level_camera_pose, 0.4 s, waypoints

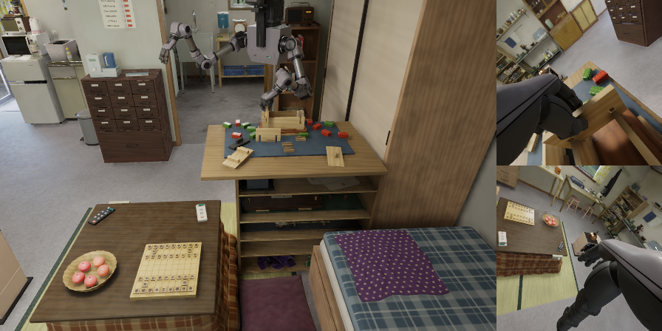R -538 523 2253, 0 100 0, -57 0 -82, 96, tips 15 -12 123, 26 105 124, 5 106 125, -16 106 122, -40 102 103. L 113 755 1919, -3 100 0, 100 3 -2, 6, tips 15 -37 124, 22 -59 125, 5 -59 125, -12 -41 58, -27 -37 55. Base. Camera 914, 0 52 85, 100 1 0
R365631813500600500443500418096t500500500i500500500m500500500r500500500l500500500 L528689730497600500600503498006t500500500i500500500m500500500r500500500l500500500 B500500500

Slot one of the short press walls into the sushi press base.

L528691730497600500600503498000t504479491i499512495m500510496
